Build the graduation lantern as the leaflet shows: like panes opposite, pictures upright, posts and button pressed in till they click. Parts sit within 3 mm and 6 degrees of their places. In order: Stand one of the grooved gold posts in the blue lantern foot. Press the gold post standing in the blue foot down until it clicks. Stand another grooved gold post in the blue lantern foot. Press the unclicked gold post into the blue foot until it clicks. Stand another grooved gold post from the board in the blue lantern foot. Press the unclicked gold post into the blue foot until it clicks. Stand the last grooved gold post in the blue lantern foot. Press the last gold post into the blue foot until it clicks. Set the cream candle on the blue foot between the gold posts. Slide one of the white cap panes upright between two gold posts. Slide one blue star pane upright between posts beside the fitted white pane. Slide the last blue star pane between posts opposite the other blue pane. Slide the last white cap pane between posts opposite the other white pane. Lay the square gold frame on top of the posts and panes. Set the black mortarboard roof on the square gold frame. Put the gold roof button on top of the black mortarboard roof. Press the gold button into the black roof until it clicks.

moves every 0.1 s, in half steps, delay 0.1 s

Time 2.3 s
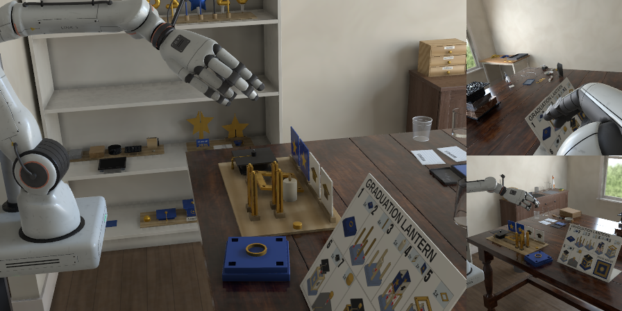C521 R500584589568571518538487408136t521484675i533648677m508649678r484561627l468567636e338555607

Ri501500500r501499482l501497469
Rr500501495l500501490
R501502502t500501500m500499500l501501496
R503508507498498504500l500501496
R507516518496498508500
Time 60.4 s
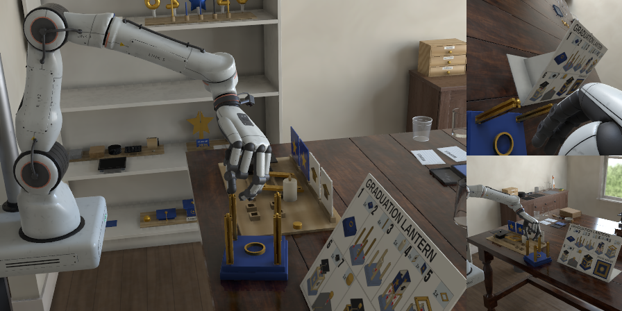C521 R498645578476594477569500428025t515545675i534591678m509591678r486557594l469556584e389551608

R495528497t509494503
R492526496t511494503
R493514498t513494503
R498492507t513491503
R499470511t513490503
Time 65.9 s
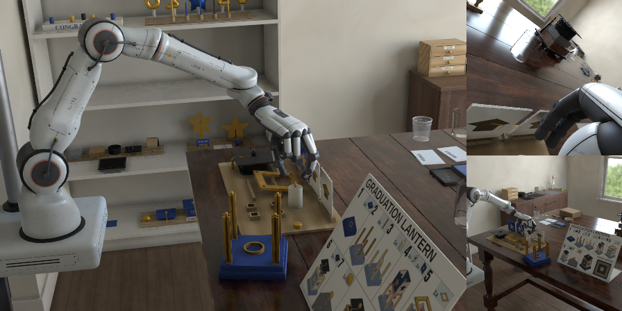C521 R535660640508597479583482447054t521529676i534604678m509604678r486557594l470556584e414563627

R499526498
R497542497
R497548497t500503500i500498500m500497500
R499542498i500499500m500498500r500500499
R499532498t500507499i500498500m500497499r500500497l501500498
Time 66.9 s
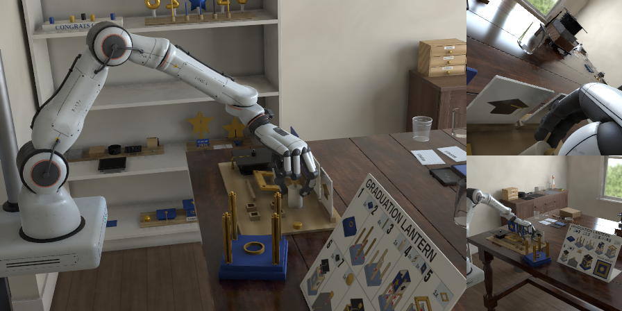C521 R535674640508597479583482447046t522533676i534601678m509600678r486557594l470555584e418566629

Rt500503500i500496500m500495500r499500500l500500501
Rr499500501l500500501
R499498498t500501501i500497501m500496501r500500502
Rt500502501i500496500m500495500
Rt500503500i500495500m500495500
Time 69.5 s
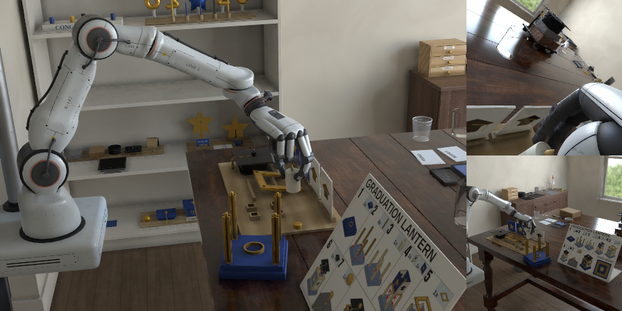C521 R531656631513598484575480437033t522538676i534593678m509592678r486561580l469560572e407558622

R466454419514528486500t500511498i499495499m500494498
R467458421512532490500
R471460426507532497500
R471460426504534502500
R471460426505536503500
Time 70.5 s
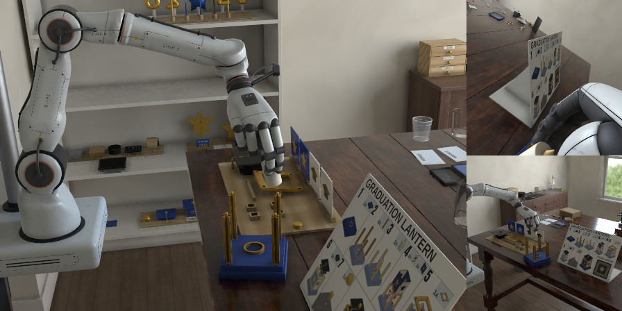C521 R515634591512599491522489403033t521538677i533593678m509592678r486561580l469560572e395553611

R476472432501530520500
R479480432500528523500
R478494428500526526500
R477516426500524526500
R482552445501520520500
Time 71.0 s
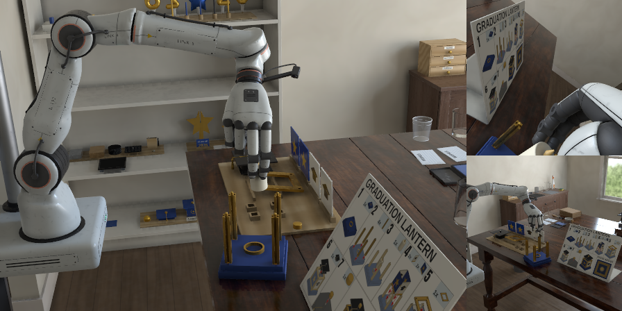C521 R507631571490599493497493400033t521538677i533593678m509592678r486561580l469560572e407557608

R490584472502514512500
R494598489501508507500
R497594497
R497580500
R497564500499500498500
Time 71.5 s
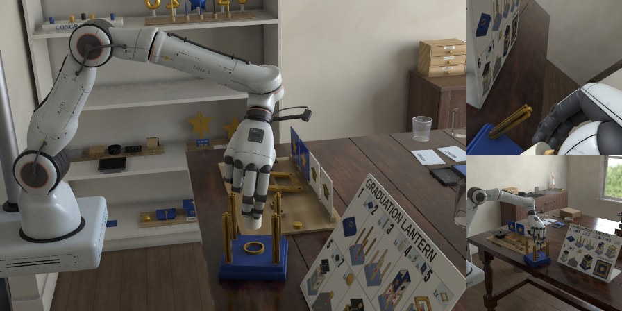C521 R505655567483599495490494401033t521538677i533593678m509592678r486561580l469560572e416561606

R497542500
R498528501t502512498m500495499
R498512501
hold
hold
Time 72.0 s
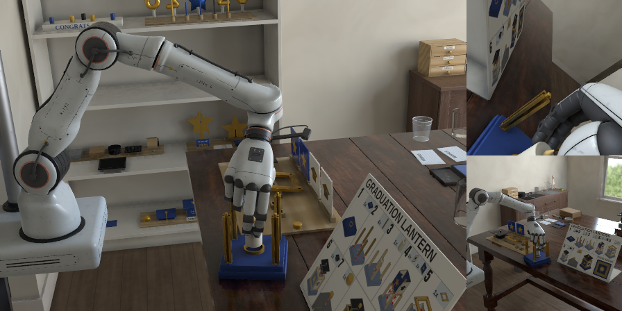C521 R505663568484599495490493401033t522539677i534593678m509592678r486561580l469560572e418563606

Rt500509498i500496499
Rt500507498i500497499m500496499r499500499
hold
Rt500508498
R498498501
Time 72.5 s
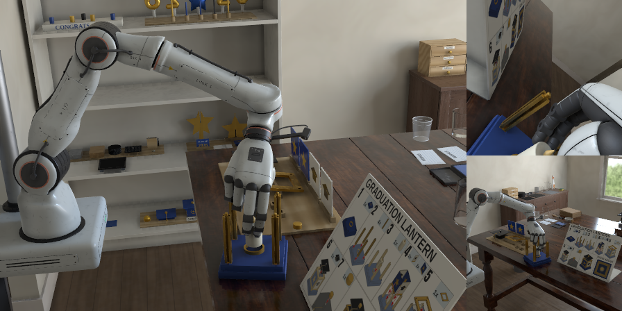C521 R505662568484599495490493401033t522538677i534593678m509592678r485561579l468560572e418562606

hold
hold
hold
R497506500498500504500
R500512500496500508500
R500512500498500507500
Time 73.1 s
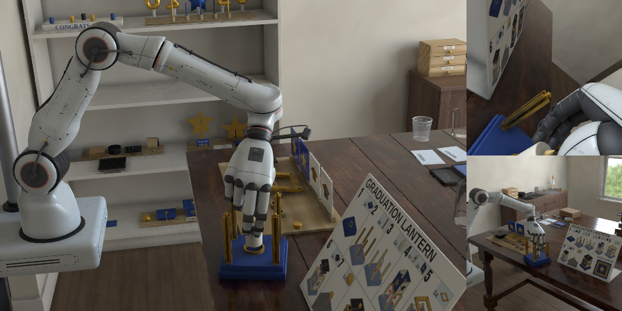C521 R505663568482598494491492401033t522538677i534593678m509593678r485561579l468560572e420564607

R500506500
R497504500494500499500
R498502501490500498500
R497504505486500498500
R496508508486500498500t500509498
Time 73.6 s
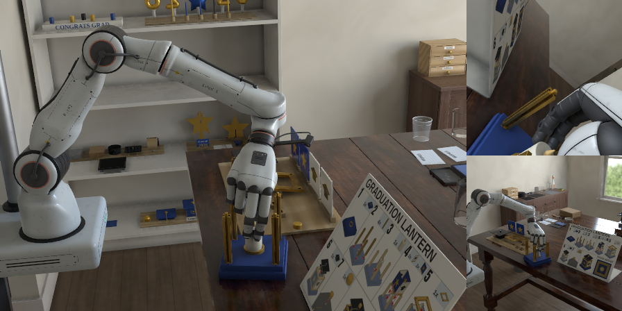C521 R506665568481597489490487401033t522538677i534593678m509592678r485561579l468560572e422565608

R497510505492500499500t501510498i499496499
R496510501t501511497m500495498
Rt501512497i499496499
hold
R495506497
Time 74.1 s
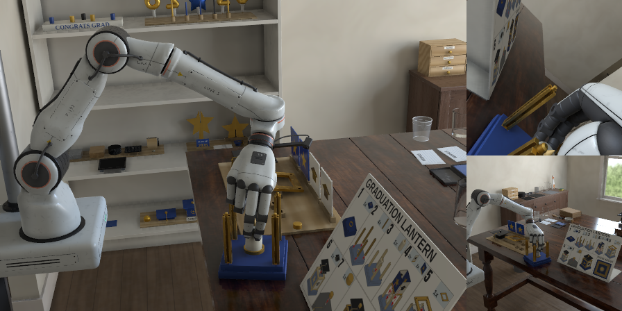C521 R506666569481597483491481402032t522538676i534593677m509591678r485561579l468560572e423566609

hold
R495504497
R495498497
R495490497
R496484495503500500500
R498482494509500498500
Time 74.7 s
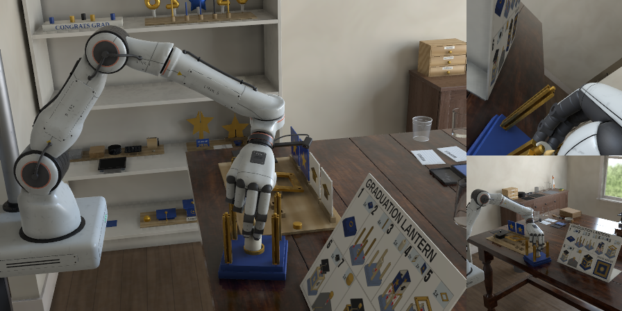C521 R505665569481597484491482402033t522539676i534593678m509592678r485561579l468560572e422565609

R498486494513500497500
R499490493515500496500
R499494493513500497500
R497494497509500498500
R499496498504500499500
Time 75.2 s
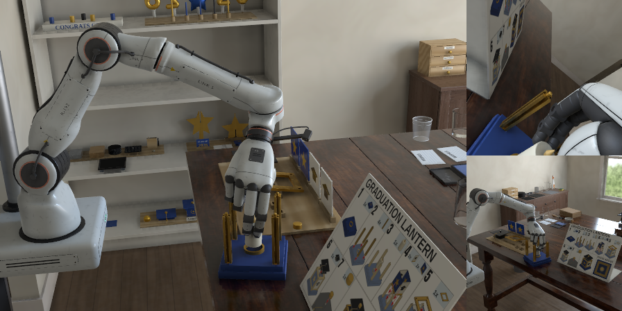C521 R506663568483598495490494401033t522539676i534593678m509592678r485561579l468560572e419563606

R497498500502500499500
hold
R497498500
hold
R497506500
R497512500
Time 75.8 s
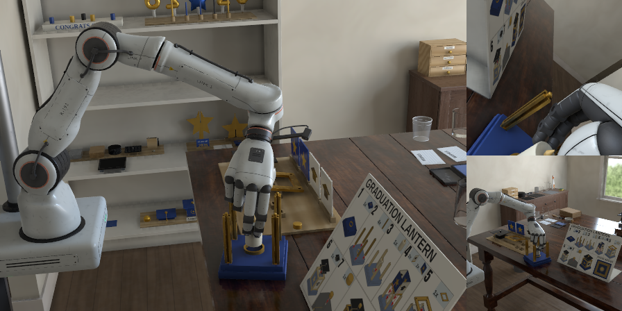C521 R506663568484599496490495401033t522539676i534593678m509592678r485561579l468560572e419563606

R497512500501498502500
R497506500498498501500
R497502500494500499500
R497502503492500499500
R497504505487500497500
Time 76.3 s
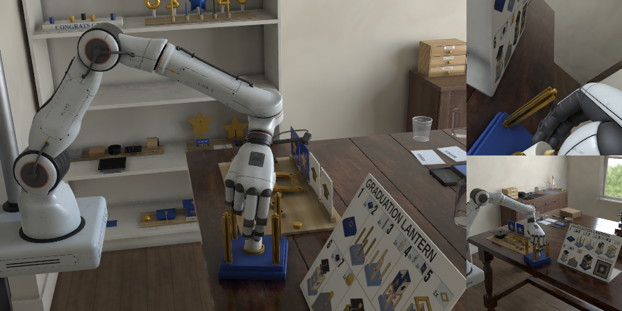C521 R505665568483598494491492401033t522539676i534593678m509592678r485561579l468560572e420563607

R496506508486500498500
R497510505490500500500
R498510501
R496510498
hold
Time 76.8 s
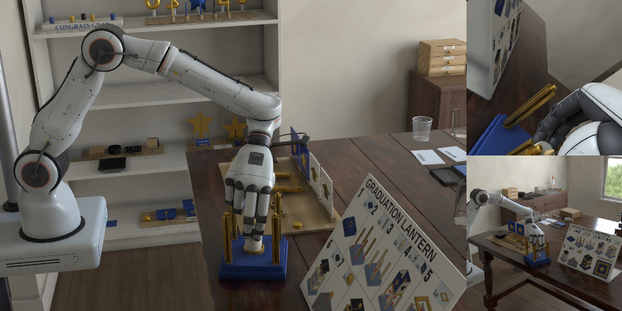C521 R506666569484598486491484402032t522539676i534593677m509591677r485561579l468560572e421564609

hold
R495498497
R495488497502500499500
R496484495507500497500
R498484494513500494500
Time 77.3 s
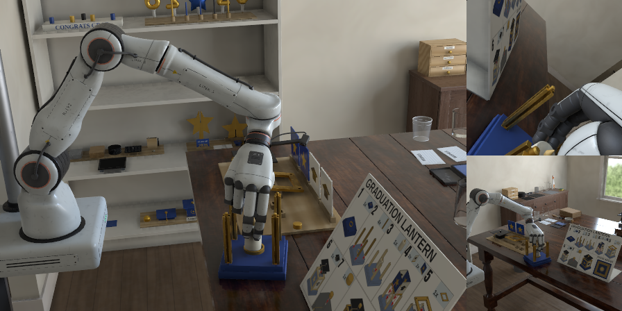C521 R505665569485598488491487401032t522539676i534593678m509592678r485561579l468560572e419563608

R495488491517500492500
R495492491520500489500
R497494493517500492500
R498494494512500496500
hold
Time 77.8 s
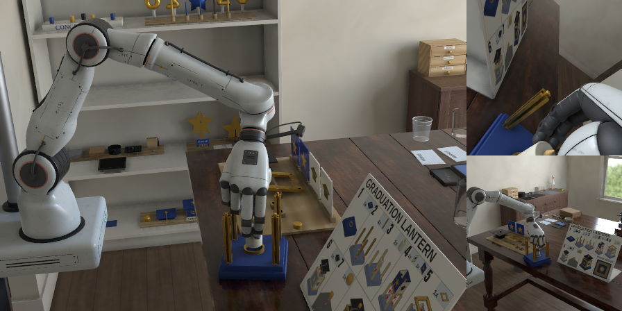C521 R505663568492600503490502400032t522539676i534593678m509592678r485561579l468560572e413560605

hold
hold
R497506500500500500500
R497512500501500502500
R497510500
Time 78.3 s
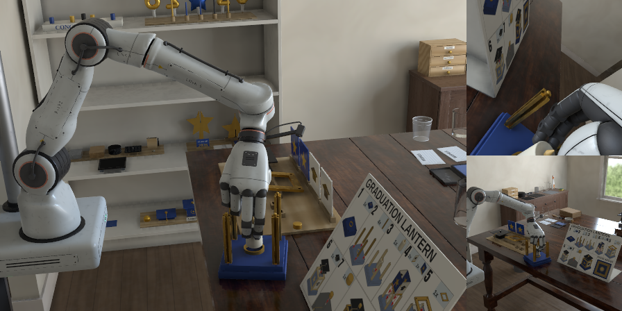C521 R505665568491600504490503401032t522539676i534593678m509592678r485561579l468560572e414560605

R497506500
R497504500497500500500
R498502501492500499500
R498502507487500497500
R495506509486500498500
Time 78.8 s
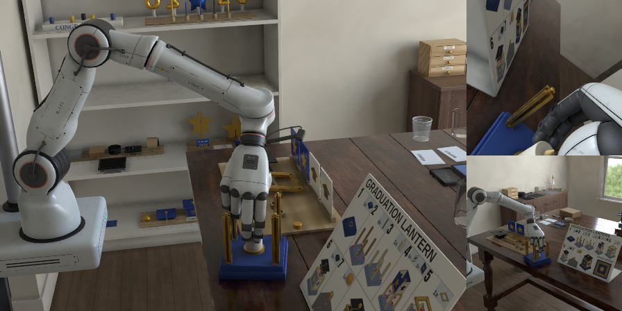C521 R505666568492600499490498400032t522539676i534593678m509592678r485561579l468560572e415561606

R497506505490500500500
R498506501
hold
R497500500
hold
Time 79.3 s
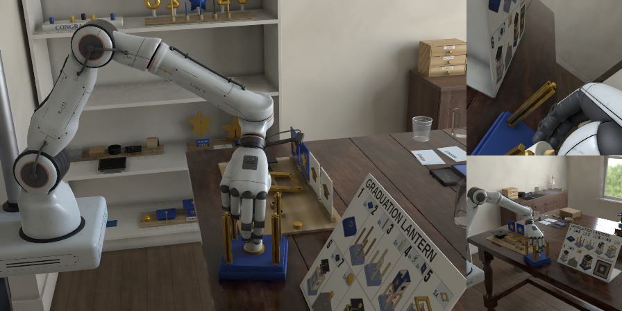C521 R505668568492599494490494401032t522539676i534593678m509592678r485561579l468560572e416561607

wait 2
Rt501508499i500497500m499496499
Rt500503500i500499500m500499500
Rt500499500i500501500m500501500
Rt500499500
Rt500498500i500502500m500502500
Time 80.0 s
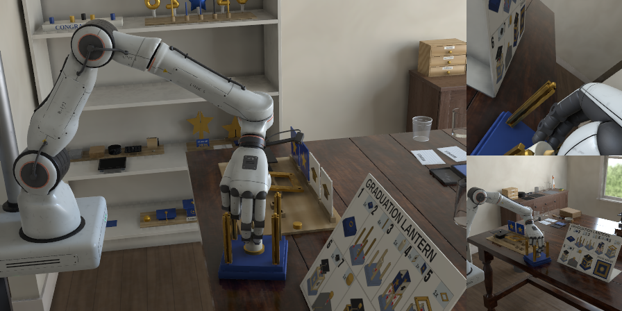C521 R505668569491599494490494401035t522537677i534594678m509593678r485561579l468560572e416561607

Rt500498500i500503500m500503500
Rt500494500i500506500m500508500r500499502l500499502
Rt500494500i500506500m500508500l501496504
Rt500496500r500497509l501498506
Rr500498506l502498508
Rl501499507
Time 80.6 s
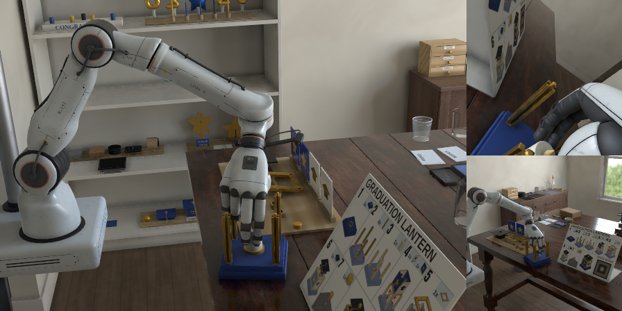C521 R505668569491599494490494401049t521531677i534601678m509602678r485558585l469557577e416561607

R497496500r501498505l501499506
R497494500l501499503
R497484500r500499504l501500502
R499470498t500503500i500498500m500497500r499501503
R499444498i500499500m500498500
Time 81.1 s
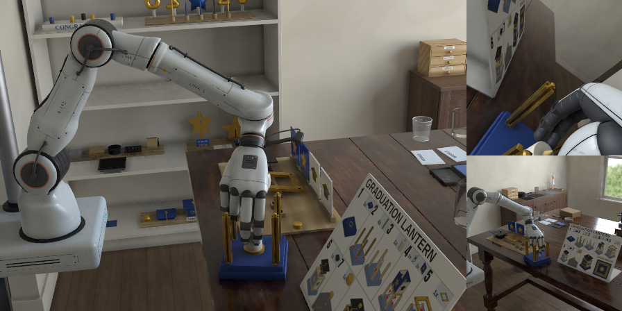C521 R505666569492599494491494401050t521531677i534602678m509602678r486556592l470555584e414560607

R498422501502498499500t500507499i499497500m500497499r500501499l500500498
R503404510502492499500t500504500i500496500m500496500r500500501l500500501
R509404521500484500500t500504500i500493500m500495500l500500501
R519426543499474498500t500502500i500495500m500496500
R530452566499466498500t500505500i500494500m500493500
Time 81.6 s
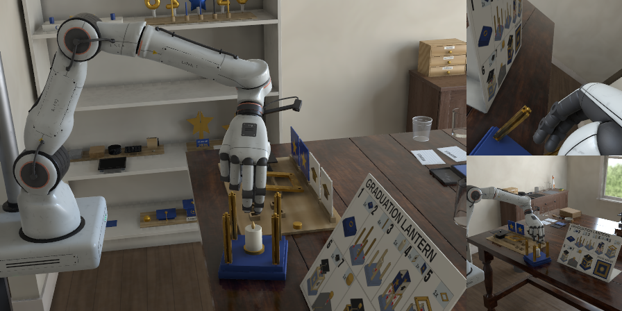C521 R507643572493600494499494400037t522537676i534595678m509596678r486557594l469556585e406556608

R533478573502464499500t500509500i500495500m500495500
R533492566502464499500i500495500m500495500
R529500561502464499500t500503500i500495500m500495500
R528502560503464497500t500499500i500499500m500499500
R526504558503462497500t500503499i500498499m500498499r500500498l501500499
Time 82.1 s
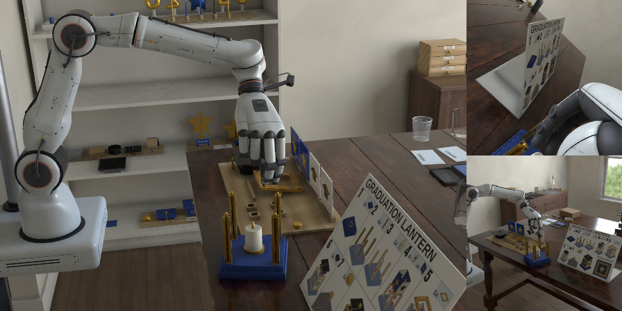C521 R516639590496600492532494406021t522545676i534587678m509588678r486557594l469556585e403555612

R524504555503462497500t500501500i500499500m500498500r500501500l501500500
R524504552505464496500t500501500m500498500
R524504552505462496500t500504499i499498500m500497499r500501498l500500498
R523504551503462497500t499500500i500499500m500499500r500500501l500499500
R523504551503464497500t500502500i500499500m500499500r500499500l501500500
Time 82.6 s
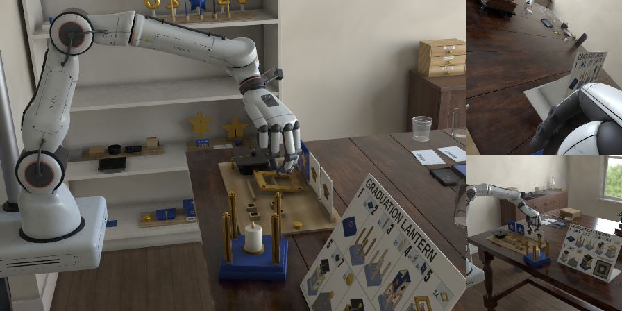C521 R524640605499600493563495423016t522548676i533586678m509585677r486558592l470556584e401554613

R523504551505464496500t500504499i500498499m500498499r500500498l501500498
R523504548505464496500t500499500i500501500m500501500r500500501l500500501
R523504548503462497500t500498501r500500501l500500501
R524506550503462497500m500502501
R526506551504464499500
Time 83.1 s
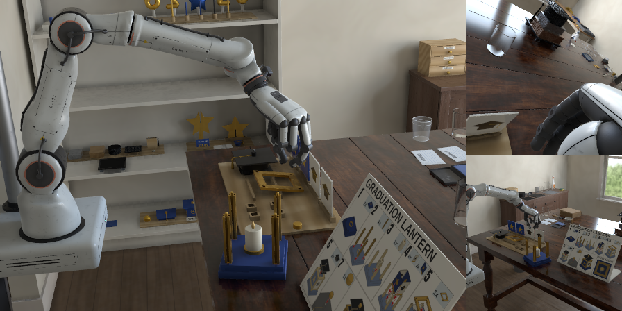C521 R531641619502600494586495450017t521547676i533586678m509586677r486557594l470555585e401555614

R524504552504464499500
R525504554505464496500
R527504556506464498500
R530506560504462499500
R532506562504464499500
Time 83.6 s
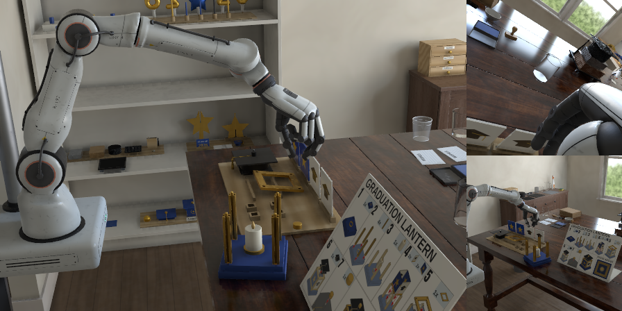C521 R539643634504600497598496482018t522547677i533586678m509586678r486557594l470555585e406557615

R533506566504464499500
R534506568506466498500
R533512566506472498500
R528520554504478499500
R516526533
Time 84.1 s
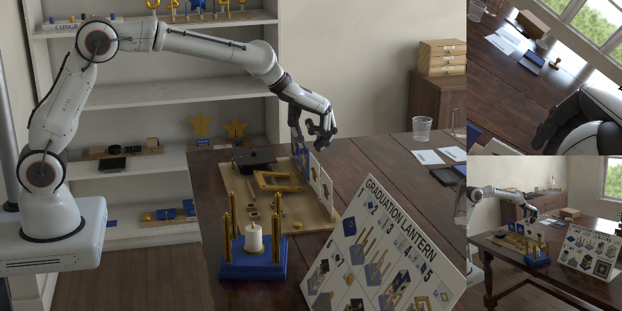C521 R549645653504600500599496513018t522547677i533586678m509586678r486557594l470555585e417563619

R504526512504496499500
R498516501503498497500
hold
hold
R499508498
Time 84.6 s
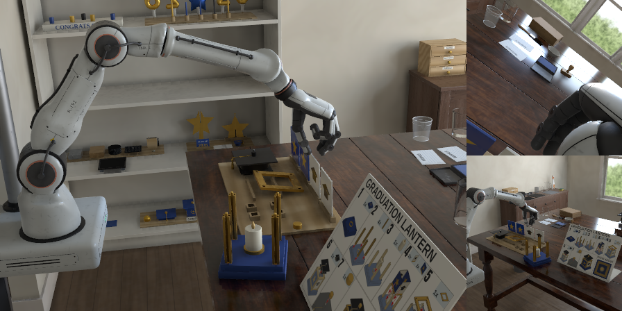C521 R550650656504600501599495517018t522547677i533586678m509586678r486557594l470555585e418564619

R499518496
R499530496
R497536497499500498500t500504500i500498500m500498500
R496534498t500503499i500499500m500499500
R497524500t500506498i500498499m500498499r500500498l500500498
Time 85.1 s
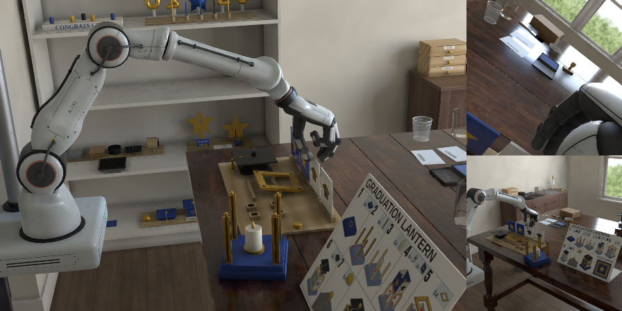C521 R550657655505600500599495517015t522549677i533585678m509585678r486557594l470555585e420565620

R499510498t500501500i500497500m500497500r499500500l501500500
Rt500502500i500499500m500499500r500500499
Rt500505499i500498500m500498499r500501497l501501498
Rt500500501i500499500m500499500r500500501l500500501
Rt500502501i500497501m500496501l500500501
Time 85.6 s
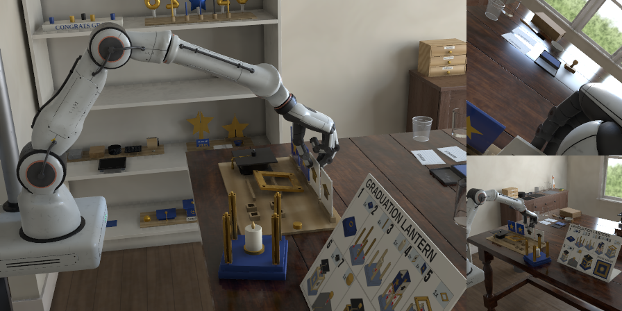C521 R551659655505600500599495517007t522554675i533583677m509583677r486558592l470556583e420565620

Ri500497500m500497501
Rt500504500i500495500m500496500
Rt500505500i500494500m500495500
Rt500505500m500495500
Rt500502499i500500499m500500499
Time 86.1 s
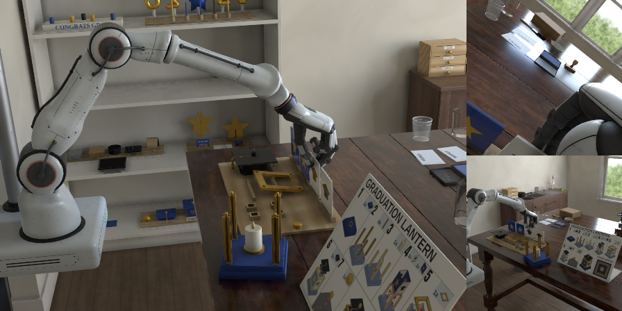C521 R551659655505600500598495517001t522555677i534578679m509578678r486557594l470556585e420565620

Rt500507497i499499498m500499498r500500498l500500498
Rt501510496i499497498m500497498r500500496l501500496
Rt501510497m500495498r500500496l501501496
R499494498i499495498r500500496l502501496
R499486498r500500496l501501496
